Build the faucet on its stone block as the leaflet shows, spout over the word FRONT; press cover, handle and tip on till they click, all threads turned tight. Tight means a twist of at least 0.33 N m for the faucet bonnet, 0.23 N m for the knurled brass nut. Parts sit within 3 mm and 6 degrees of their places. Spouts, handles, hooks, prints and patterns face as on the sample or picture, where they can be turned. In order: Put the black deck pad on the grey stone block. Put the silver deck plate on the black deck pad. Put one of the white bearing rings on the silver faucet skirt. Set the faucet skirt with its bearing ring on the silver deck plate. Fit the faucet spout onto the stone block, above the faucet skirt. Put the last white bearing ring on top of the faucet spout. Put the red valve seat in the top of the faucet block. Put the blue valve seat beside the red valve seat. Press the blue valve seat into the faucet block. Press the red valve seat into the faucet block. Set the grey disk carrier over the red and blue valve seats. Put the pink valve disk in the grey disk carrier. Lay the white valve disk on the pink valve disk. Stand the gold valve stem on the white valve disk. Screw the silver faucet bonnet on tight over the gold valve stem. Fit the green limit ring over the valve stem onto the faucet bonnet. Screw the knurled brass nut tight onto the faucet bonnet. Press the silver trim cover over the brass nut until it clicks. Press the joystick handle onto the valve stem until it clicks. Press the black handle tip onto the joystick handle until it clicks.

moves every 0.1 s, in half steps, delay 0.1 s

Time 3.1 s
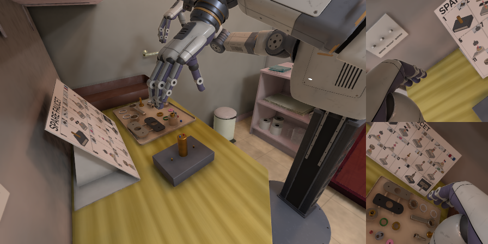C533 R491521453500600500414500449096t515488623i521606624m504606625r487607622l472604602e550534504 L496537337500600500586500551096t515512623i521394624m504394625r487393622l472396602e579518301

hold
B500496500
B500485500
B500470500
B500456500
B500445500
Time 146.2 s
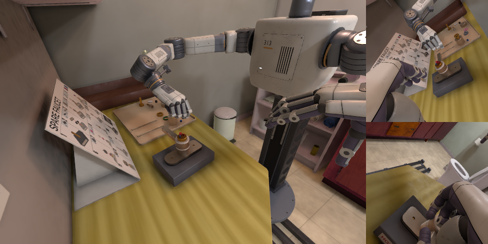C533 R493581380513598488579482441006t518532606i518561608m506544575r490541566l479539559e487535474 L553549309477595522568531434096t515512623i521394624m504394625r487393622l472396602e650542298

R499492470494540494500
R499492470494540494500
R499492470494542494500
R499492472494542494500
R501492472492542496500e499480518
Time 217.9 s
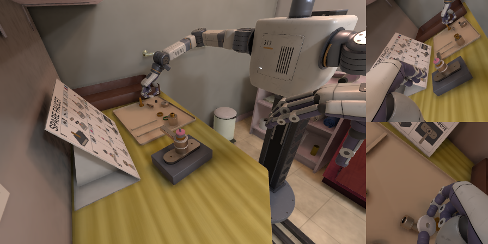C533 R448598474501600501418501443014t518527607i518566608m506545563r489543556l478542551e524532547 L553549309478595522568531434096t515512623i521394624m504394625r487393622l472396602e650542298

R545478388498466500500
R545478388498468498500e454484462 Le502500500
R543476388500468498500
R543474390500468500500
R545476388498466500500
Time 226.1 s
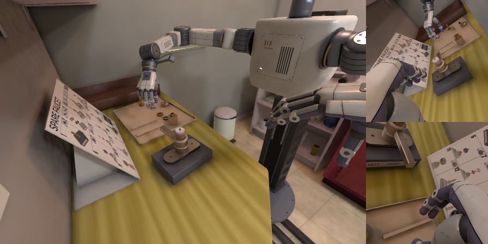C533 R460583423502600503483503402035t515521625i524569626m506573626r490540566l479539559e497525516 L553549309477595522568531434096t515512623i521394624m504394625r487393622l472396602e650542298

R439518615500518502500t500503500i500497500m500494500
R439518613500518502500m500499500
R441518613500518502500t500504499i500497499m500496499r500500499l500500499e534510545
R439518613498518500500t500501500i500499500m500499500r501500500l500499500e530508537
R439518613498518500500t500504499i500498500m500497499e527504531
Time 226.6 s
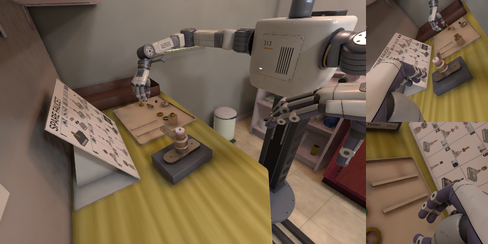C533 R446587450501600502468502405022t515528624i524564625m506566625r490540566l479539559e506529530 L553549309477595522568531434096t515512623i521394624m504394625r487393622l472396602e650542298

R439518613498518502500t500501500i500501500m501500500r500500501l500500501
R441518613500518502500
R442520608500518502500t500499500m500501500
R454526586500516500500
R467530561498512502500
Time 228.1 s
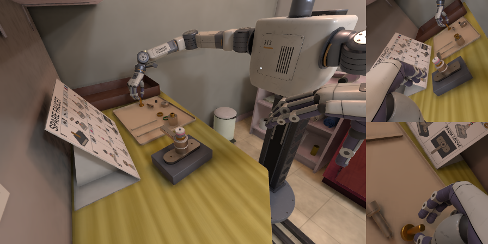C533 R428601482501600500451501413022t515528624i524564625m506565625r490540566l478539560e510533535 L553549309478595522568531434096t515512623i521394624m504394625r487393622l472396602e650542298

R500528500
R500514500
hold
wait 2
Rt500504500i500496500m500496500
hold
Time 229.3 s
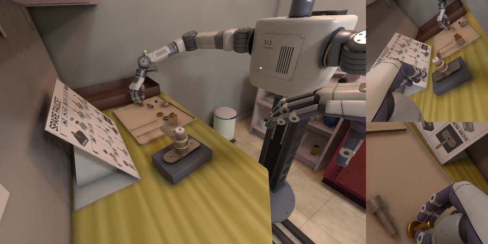C533 R428606482501600500451501413010t515533624i524558625m506559625r490540566l478539560e510535534 L553549309478595522568531434096t515512623i521394624m504394625r487393622l472396602e650542298

Rt500504500i500496500m500496500
Rt500499500i500495500m500495500
Rt500502499i500499499m500499499
Rt501508497i499498498m500498498r500500498l501500498
Rt501515495i499497498m500496497r500500497
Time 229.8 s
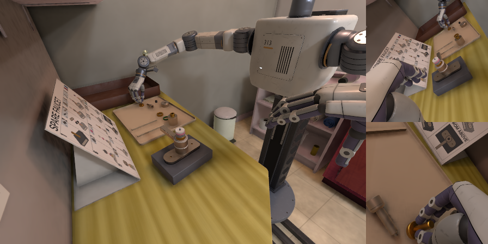C533 R428606482501600500451501413005t515534624i524554625m506555625r490540566l478539560e510535534 L553549309477595522568531434096t515512623i521394624m504394625r487393622l472396602e650542298

Rt501515495i498495498r500500497l501500497
Rt501513496i498494498m499494497r500500497
Rt500511496r500500497l501500497
Rr500500497
Rr500500497l500500498
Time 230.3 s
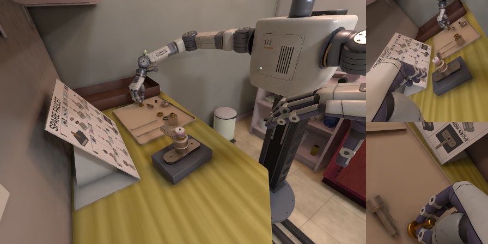C533 R428606482501600500451501413003t516537623i523555625m506555625r490540562l479539556e510535534 L553549309477595522568531434096t515512623i521394624m504394625r487393622l472396602e650542298

R500496498r500500497l500500498
R502478496
R507458486500498500500r500501498l500501498e504484508
R524450457500494502500e506480510
R543452422500490500500
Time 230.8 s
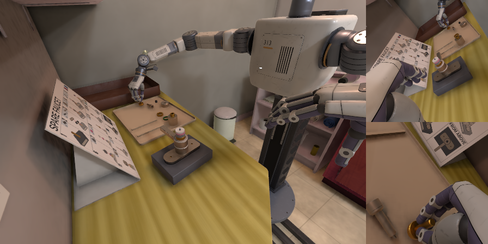C533 R429601481501600500452500413003t515537623i523555625m506555625r490540558l479540552e510533535 L553549309478595522568531434096t515512623i521394624m504394625r487393622l472396602e650542298

R556458398498488500500r499501499l500501499
R558464392498486500500
R560468391498486500500
R560468391500486500500i499493498r500501499l500501499
R559468389500486500500e477486471
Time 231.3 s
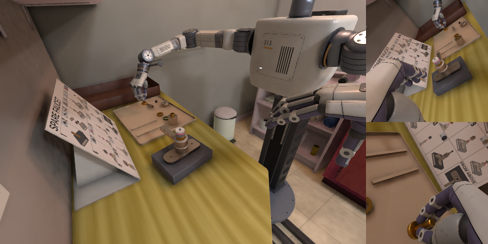C533 R441593459500600500460500408003t515537623i523555625m506555625r490541557l478541551e510531534 L553549309478595522568531434096t515512623i521394624m504394625r487393622l472396602e650542298

R559468389498486500500e473482465
R559468389498488498500e468480459
R559468389498488498500e466484453
R559466389498486500500e466480449
R558468392498486500500
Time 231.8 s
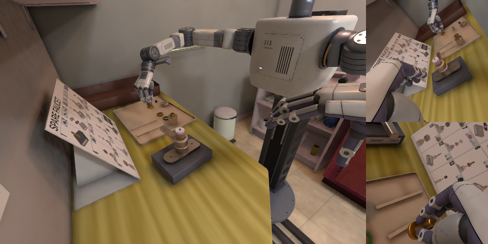C533 R456585430501600499471499404002t515537623i524554625m506555625r490542556l478542551e501527523 L553549309478595522568531434096t515512623i521394624m504394625r487393622l472396602e650542298

R558468392498486500500
R560468391498488500500
R559468389498488500500
R560468391498486500500e469476417
R560468391498486500500e472470413
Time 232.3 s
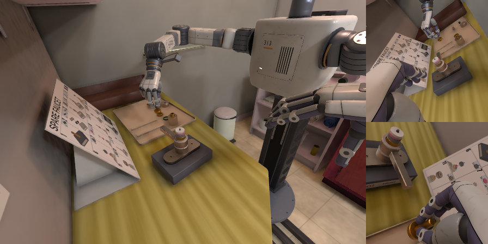C533 R469578407500600498481498402002t515537623i524554625m506555625r490542556l478542551e495523510 L553549309478595522568531434096t515512623i521394624m504394625r487393622l472396602e650542298

R560466391498486500500e476470407
R560468391498488500500e480478401
R560468391498488500500e486478401
R560470391498486500500t499511497m500495498r500501500e492478396
R558474396498486498500
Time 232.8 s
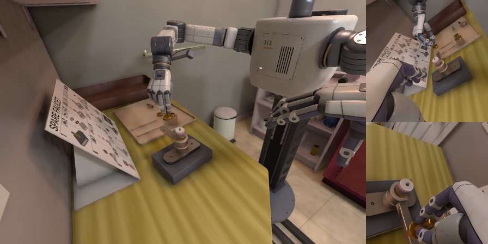C533 R483570381501600497492497400002t515537623i524554625m506555625r490542556l478542551e489517488 L553549309478595522568531434096t515512623i521394624m504394625r487393622l472396602e650542298

R547490416
R530508445500494500500
R513512473
R504508492498498500500
hold
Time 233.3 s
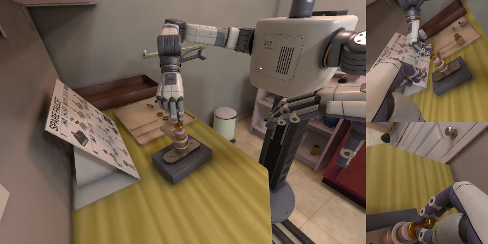C533 R492569363501600497499497400002t515538624i524554625m506555625r490543556l478542551e489516471 L553549309478595522568531434096t515512623i521394624m504394625r487393622l472396602e650542298

hold
hold
hold
R502498504498500500500
R502500504
R502502504498500500500
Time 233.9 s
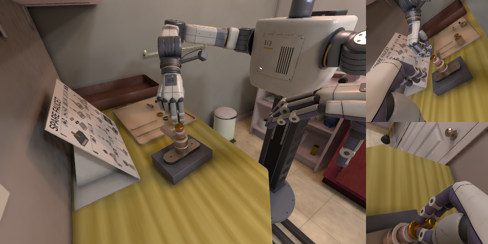C533 R493569363502600496499496400002t515538624i524554625m506555625r490543556l478542551e489516471 L553549309477595522568531434096t515512623i521394624m504394625r487393622l472396602e650542298

R500506502
R500506500
R500506500
R500506500
R500506500
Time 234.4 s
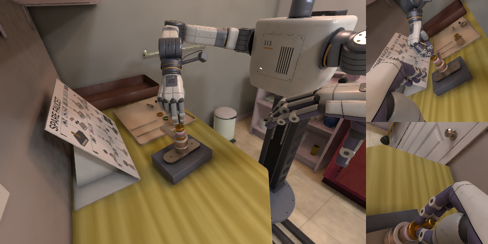C533 R493570364502600495499495400002t515538624i524554625m506555625r490543556l478542551e488517472 L553549309478595522568531434096t515512623i521394624m504394625r487393622l472396602e650542298

hold
hold
hold
Rt500505498i499497498m500497498
R500498500t501500500i500500501m500499500
Rt500498500i500502500m500502500
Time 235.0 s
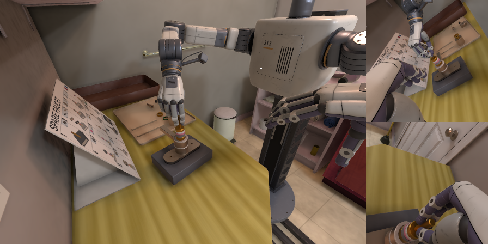C533 R493571364502600495499495400002t515537624i524554625m506555625r490543556l478542551e488517472 L553549309478595522568531434096t515512623i521394624m504394625r487393622l472396602e650542298

R500492500t500496500i500504500m500504500
R500470500t500490500i501512499m500511500r500499502l500499501
R500444504t500478500i500525499m500524499r500499504l501497503e504474508
R495434530t500479500i500523500m500522500l500499504e505468530
R488446559502500500500t500486500r500499506l500499503e504476558
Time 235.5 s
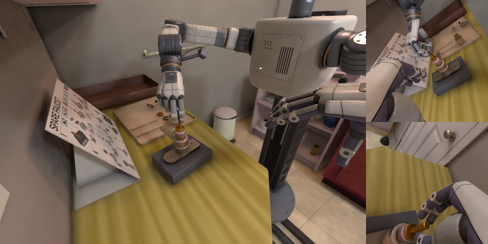C533 R493564364501600495499495400038t515521624i524573625m506574625r490542559l478540553e489514474 L553549309478595522568531434096t515512623i521394624m504394625r487393622l472396602e650542298

R482486589l501499505e503498584
R480528605502498500500m501501500r500499505
R479558611504498502500r500500502l501500504
R479566611r500500502
R479566609e520536601
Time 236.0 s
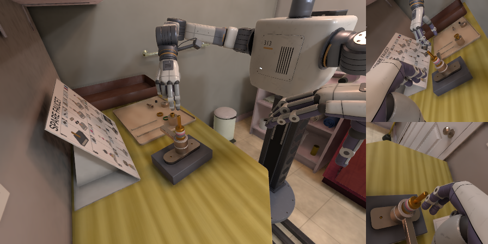C533 R489565384501600496500496400056t515511624i524582625m506582625r490540565l479539559e490516491 L553549309477595522568531434096t515512623i521394624m504394625r487393622l472396602e650542298

R479566611502500500500e528532601
R479564609504500500500
R481564611
R479564609504498500500
R480566605
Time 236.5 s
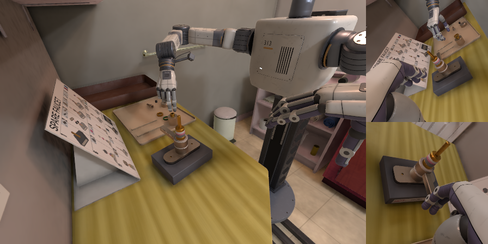C533 R484580410500600498500498400056t515511624i524582625m507582625r490541566l479539560e497525515 L553549309477595522568531434096t515512623i521394624m504394625r487393622l472396602e650542298

R485560581
R490552556502500502500
R495532526
R496514508
hold
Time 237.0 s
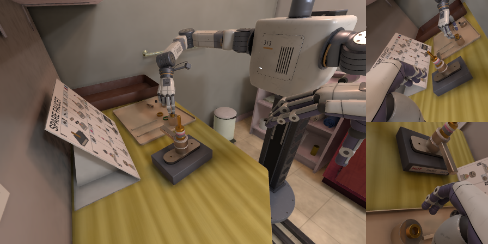C533 R481593427499600500501500400056t515511624i524582625m507582625r490541566l479539560e504531528 L553549309477595522568531434096t515512623i521394624m504394625r487393622l472396602e650542298

R500500500
hold
R500510500500500498500
R500526498
R500544498
R500552498e494510492
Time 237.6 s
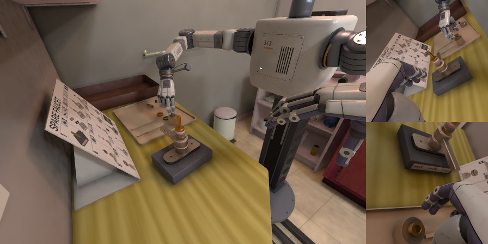C533 R481596427500600500501500400056t515511624i524582625m507582625r490541566l479539560e504532527 L553549309477595522568531434096t515512623i521394624m504394625r487393622l472396602e650542298

R500550500e494506492
R500540500
R500524500
hold
R500502500
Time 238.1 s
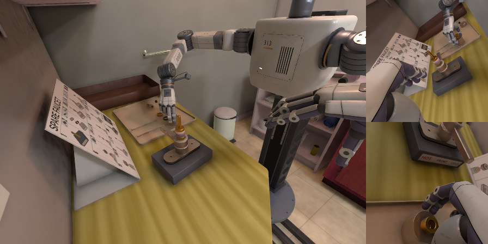C533 R481606427500600500501500400056t515511624i524582625m507582625r490541566l479539560e503533525 L553549309478595522568531434096t515512623i521394624m504394625r487393622l472396602e650542298

hold
hold
Rt500512500i500488500m500488500
R500500500t500505500i500498500m500498500r500500499
Rt501515498i499493499m499494499r500500497l500500498
Rt500498500i500495500m500495500r500499500l500499500
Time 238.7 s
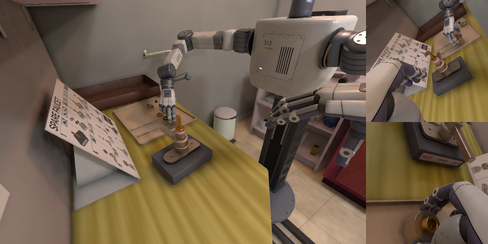C533 R481606427500600500501500400045t515517624i524577625m507577625r490541566l479539560e503533525 L553549309477595522568531434096t515512623i521394624m504394625r487393622l472396602e650542298

Ri500495500m500496500r500500501l500500501
Rt500509499i500497500r500500501l500501500
Rt502525495i499494499m500495498r500500498l500501498
Rt503535490i498489497m499489496r500500497
Rt503531491i498486497m499488496r500500497l501500497
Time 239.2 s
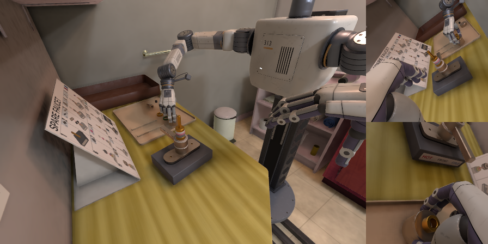C533 R481606427500600500501500400040t515520624i524575626m506575625r490540565l479540558e503533525 L553549309477595522568531434096t515512623i521394624m504394625r487393622l472396602e650542298

Rt503531490i498482496m500484495r500500497
Rt503530491r500500497l501501498
Rr500500497l500500498
hold
R500496500t503528492i499485497m499487496r500501497l500500498 L498502502500498500500t500495501i500505501m500506500r500506500l500504502
R500478498500498500500t503527492i499486497l500501498 L489514518502492498500t500489501i500512501m500512500r500512500l500509505
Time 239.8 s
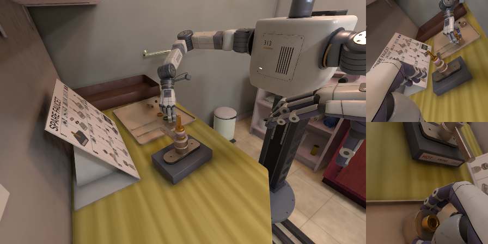C533 R481606427500600500501500400039t515520624i524574625m506574625r490540560l479540554e503533525 L553549309478595522568531434096t515512623i521394624m504394625r487393622l472396602e650542298

R502456490500496500500t502526493m500488496l500501498 L478528537504484494500t500488501i500514501m500512500r500512500
R507432466500486500500t502525493i498487497r499501498l500501498 L466544559508474492500t500487500i500511500m500512500r500512500l501506503
R511420439500474500500m500489497 L457554574510468490500t500488500i500511500m500512500r500512500l501509503
R514414415500468500500t502524494r500501499l500501499e459470432 L453564580512464490500t500488500i500511500m500512500r500512500l500510502
R516418407500466500500r500502499 L449566582512462492500t500488500i500511500m500512500r500512500l500512501
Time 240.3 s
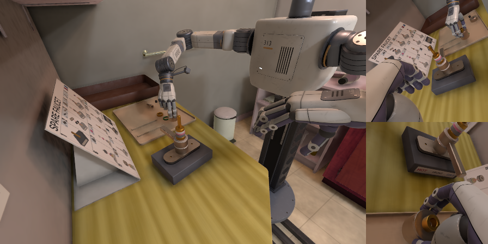C533 R482595422500600500509500400039t515520624i524575625m506575625r490542556l478541551e500531522 L547557319479595522579530446067t515494624i521413626m504412625r488412622l473407608e651543298

R518418403500466500500 L449566582514460491500t500489500i500512500m500512500r500512500l500512500
R518418405500464500500 L451564584514462493500t500490500i500512500m500512500r500512500l500512500
R518418407500466498500t502526493m500488496 L451564584514462493500t500491500i500513500m500512500r500512500l500512500
R516420407500466498500e474472395 L451564582514462495500t500491500i500513500m500512500r500512500l500512500
R516420405498466500500t503527492i498486497m500487496e479470389 L451564584514462495500t500490500i500507500m500512500r500512500l500512500
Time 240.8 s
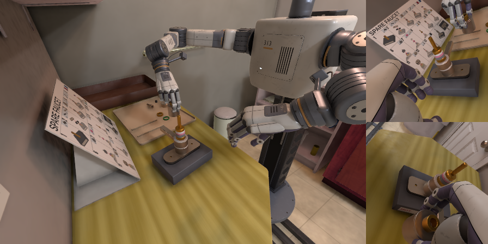C533 R486576400500600500537500407040t515520624i524575625m506574625r490543556l478542551e491525500 L535572338479594526593527476031t515478625i521432626m504431626r488431622l472428609e645549298

R516420403498466500500e487468386 L451564584516462495500t500489500i500507500m500506500r500506500l500505500
R518422405500466500500t503528492i498485497e495472382 L453562582516462497500t500497499i500503499m500501499r500504500l500505500
R518422407500466500500e503472376 L451562580516462497500t501490497i500509498m500504499
R518428403500466500500t502528492e515468373 L453562580514462499500t500497500i500501500m500502500
R518444405498468500500 L455562576514462499500t500492498i500504499m500502499
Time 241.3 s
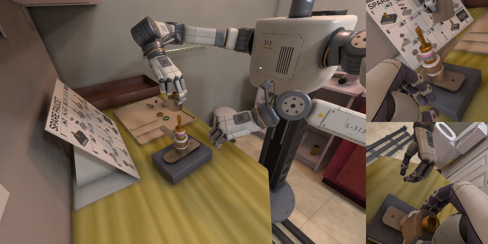C533 R490555375501600500564499423039t515520624i523575625m506574625r490543556l478542551e489516467 L522589360474591531596524511004t516463623i521446625m504443625r487443622l472440609e625571305

R515504431500474500500 L466558559512470500500t501483494i499509497m500504498
R509564466500480500500 L478550537508478500500t500499500i500501500m500501500
R502592492 L489538518t501495499i500503499m500502500
R498576500e494538500 L494526508t500506503i500496501m500497502
R498542502e496518504 L500518502
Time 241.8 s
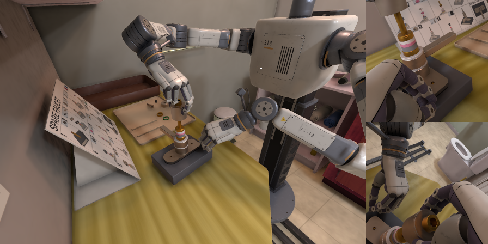C533 R493561363501600501576499435039t515520624i523575625m506574625r490543556l478542551e491521454 L516600371468589532593522531000t515458622i521447625m504445624r488443622l472441609e619584314

Re498506502 L504520500500500500500m500498501
Lt500502500i500499500
R500500500 Lr500499501
hold
Lr499499501
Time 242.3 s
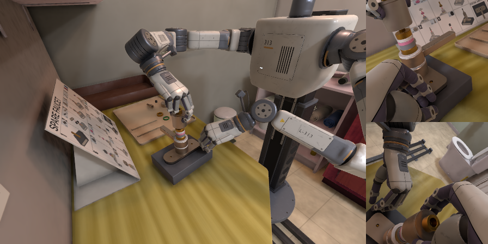C533 R493566364501600500576499435039t515520624i523575625m506574625r490543556l478542551e490523455 L516601371466589531592525531004t515463624i521443625m504443626r488443621l472441609e619585314

L502518500
Lr499498502
hold
R496500496
hold
Lr499498503
hold
